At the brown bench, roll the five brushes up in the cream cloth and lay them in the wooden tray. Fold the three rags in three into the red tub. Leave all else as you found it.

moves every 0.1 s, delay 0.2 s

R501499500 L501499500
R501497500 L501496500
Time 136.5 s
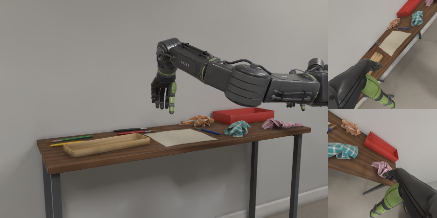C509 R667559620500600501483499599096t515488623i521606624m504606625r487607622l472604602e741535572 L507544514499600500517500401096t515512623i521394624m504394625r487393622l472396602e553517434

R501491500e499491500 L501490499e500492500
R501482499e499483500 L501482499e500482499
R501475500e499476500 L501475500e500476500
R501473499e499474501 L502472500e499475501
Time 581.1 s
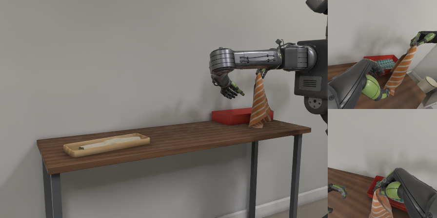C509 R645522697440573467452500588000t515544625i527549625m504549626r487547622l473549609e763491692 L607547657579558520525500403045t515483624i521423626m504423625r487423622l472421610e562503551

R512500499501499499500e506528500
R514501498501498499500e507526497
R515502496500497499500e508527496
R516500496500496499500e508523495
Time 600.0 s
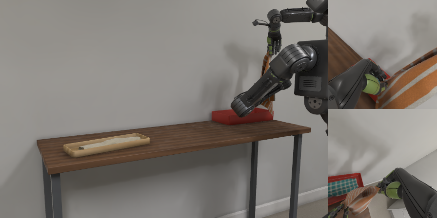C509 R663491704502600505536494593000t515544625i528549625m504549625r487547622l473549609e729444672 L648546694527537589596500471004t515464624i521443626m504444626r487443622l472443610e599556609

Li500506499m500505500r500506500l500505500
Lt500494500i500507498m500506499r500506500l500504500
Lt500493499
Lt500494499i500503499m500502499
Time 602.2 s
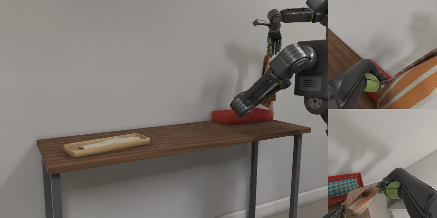C509 R663492704502600505535494594000t515544625i528549625m504549625r487547622l473549609e730444673 L647545693527540588595501470000t514461625i520450625m504452626r487453622l472451609e597555609

R503500499500496500500 L493495494496503504500
R504500499501495501500 L491494494495504505500
R504500499501494501500 L489494494494504506500e484487498
R504501499500494500500 L489493493494505506500e483485498
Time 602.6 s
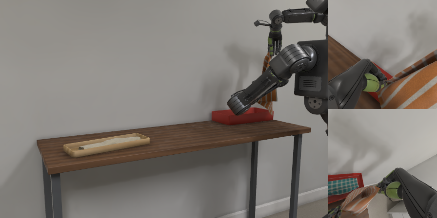C509 R664492704502600506529494596000t515544625i528549625m504549625r487547622l473549609e733444673 L643544691528547584594506465000t514460625i520450625m504452626r487453622l472451609e593553608

R504501500500494500500 L489491492493505506500e484485497
R504501500501494500500 L488490492493505507500e485485497
R504501499501493500500 L488490493493505507500e485484497
R504501499501493500500 L489490493493505507500
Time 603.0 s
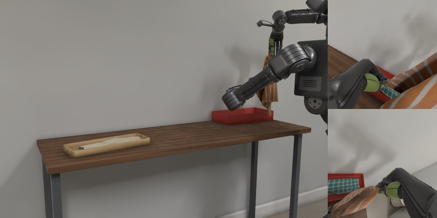C509 R665493704501600507520493598000t515544625i527549625m504549625r487547622l473549609e737445674 L638541688529558576590511458000t514460625i520450625m504452626r487453622l472451609e586546607

R505501499501493500500 L490488493493506507500
R505501499500494500500 L490488493493506507500
R504501500500494500500 L490487493493505507500
R504501500501493500500 L491487494493505507500
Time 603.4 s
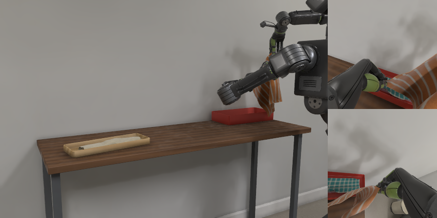C509 R667494704500600508509492599000t515544625i527549625m504549625r487547622l473549609e742446675 L633537685528568568585516449000t514460625i520450625m504452626r487453622l472451609e580539606

R505501499501493501500 L491486494493505506500
R505501499500493501500 L492485494493505506500
R505501500500493500500 L493485495493506507500
R504501500501493500500 L493485495493506507500e492478502
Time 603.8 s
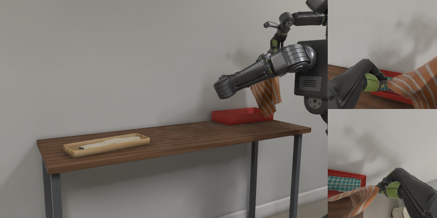C509 R669495705499600508499492600000t514544625i527549625m504549625r487547622l473549609e747448676 L629532682525577558579518441000t514460625i520450625m504452626r487453622l472451609e576532606

R504501499501494500500 L492484495493505507500
R504501499500494500500 L493483495493505507500
R504501499500493500500 L494483496493505507500
R505501500501493500500 L495483496493505507500
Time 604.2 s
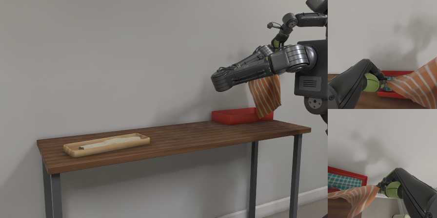C509 R670496705498600509489491599000t514544625i527549625m504549626r487547622l473549609e751450677 L625526680521586548572520433000t514460625i520450625m504452626r487453622l472451609e573523607

R505501500501493500500 L496482496493506507500t504474489
R505501500500493500500e511503500 L497482496492506507500e496474504
R504501499500493501500 L497481497493505507500e495467502
R504501499501494501500 L497481497493505507500e496466501
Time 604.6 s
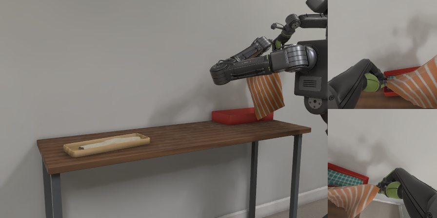C509 R672497705498600509479490597000t514544625i527549625m504549626r487547622l473549609e756452678 L623520678515592536564519426000t514459625i520450625m504452626r487453622l472451609e572514609

R504502499501494500500 L498481498493505506500e498467501
R504501500501493500500e504504500 L500480498493505506500e500467501
R504501500500493500500e510507501 L501480498493506507500e502468501
R505500499500494500500 L501481499494506507500e504468501
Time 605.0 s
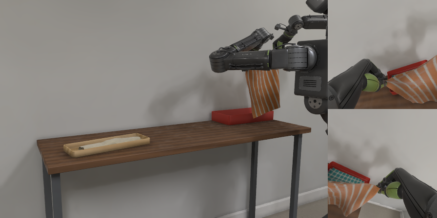C509 R673498706496599510470489595000t514544625i527549625m504549625r487547622l473549609e760454678 L621512677507596525557517419000t514459625i520450625m504452626r487453622l472451609e571499609

R504501499500494500500 L502482500494505506500e504472501
R503500499501495501500 L502484500495504505500e505475501
R503501499501495501500 L502486500496503504500e505479501
R503500499500496500500 L502488499496503504500e505482501
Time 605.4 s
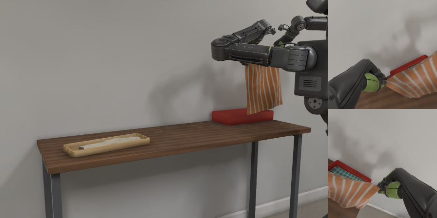C509 R675498706495599510462489592000t514544625i527549625m504549625r487547622l473549609e764457678 L621505677499599516549515414000t514459625i520450625m504452626r487453622l472451609e572487610

R502500500500497500500 L502490499497503503500e505486501
R501500499500498500500 L501492500498502502500e504488500
R501499499500498500500 L501494499498501502500e503490500
L500496499e502493500
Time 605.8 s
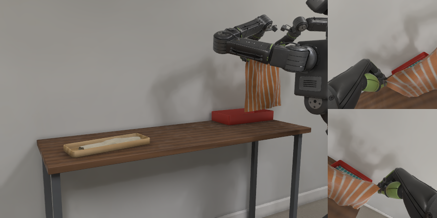C509 R676499706494599510457488590000t514544625i527549625m504549626r487547622l473549609e766459678 L622501678495599512545512412000t514459625i520450625m504452626r487453622l472451609e574480610

hold
hold
L500499498
hold
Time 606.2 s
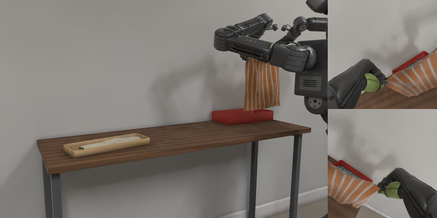C509 R676499706494599510456488589000t514544625i527549625m504549626r487547622l473549609e767459678 L622500678494599511545512411000t514459625i520450625m504452626r487453622l472451609e574478610

hold
hold
hold
hold
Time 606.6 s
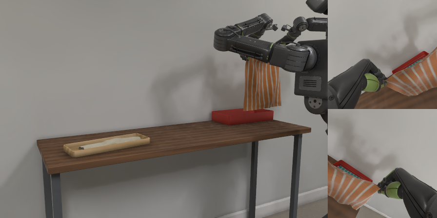C509 R676499706494599510456488589000t514544625i527549625m504549626r487547622l473549609e767459678 L622500678494599511545512411000t514459625i520450625m504452626r487453622l472451609e574478610

hold
hold
hold
hold
hold
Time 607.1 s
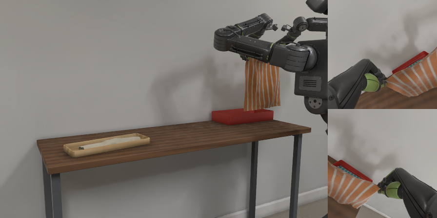C509 R676499706494599510456488589000t514544625i527549625m504549626r487547622l473549609e767459678 L622500678494599511545512411000t514459625i520450625m504452626r487453622l472451609e574478610

hold
hold
hold
R499500500 L499499501
R498500503501500500500 L497498503
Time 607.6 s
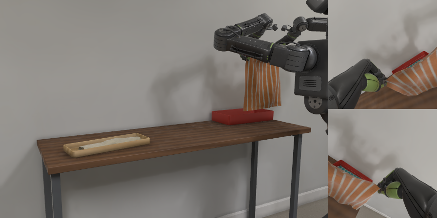C509 R676499706494599510456488589000t514544625i527549625m504549626r487547622l473549609e767459678 L622500678494599511545512411000t514459625i520450625m504452626r487453622l472451609e574478610

R497500506 L495498505
R496500508 L494498506
R495500509 L493498508
R494500511 L492498510
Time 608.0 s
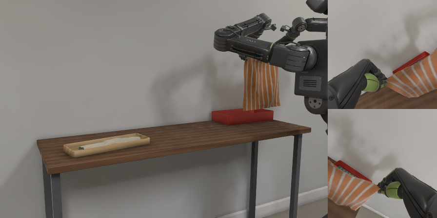C509 R675499709494599511456488589000t514544625i527549625m504549626r487547622l473549609e765459679 L620500680494599511545512411000t514459625i520450625m504452626r487453622l472451609e574479610

R493500512 L491498511
R493500513 L490498511501501500500
R493500513501499500500 L491499512
R493501513 L491499512
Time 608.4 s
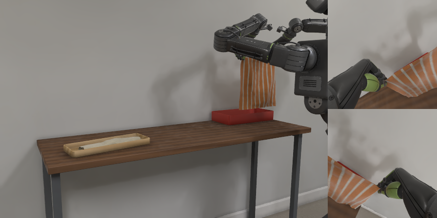C509 R672500715494599511456488589000t514544625i527549625m504549626r487547622l473549609e762460681 L616499685494599511544512411000t514459625i520450625m504452626r487453622l472451609e574480610

R493502513 L492500512
R494503513 L493501512
R494504512 L493503512
R494504512501500500500 L493504512
